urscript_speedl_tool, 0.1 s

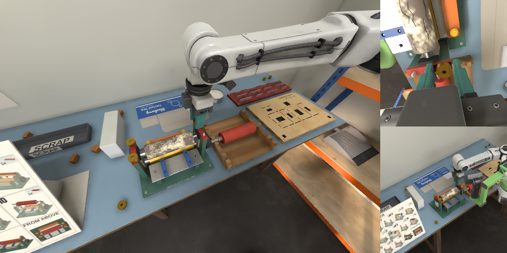R 23 319 296, 0 100 0, -35 0 94, 34. Base. Head -25 50. Camera 479, 0 76 64, 100 0 0

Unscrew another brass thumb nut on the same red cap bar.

speedl(in_tool([0.001, -0.005, -0.002, 0.00, 0.00, 2.06]), a=5)
rq_move(164)
set_base([0.000, 0.000, 0.00])
set_head([0.00, 0.00])
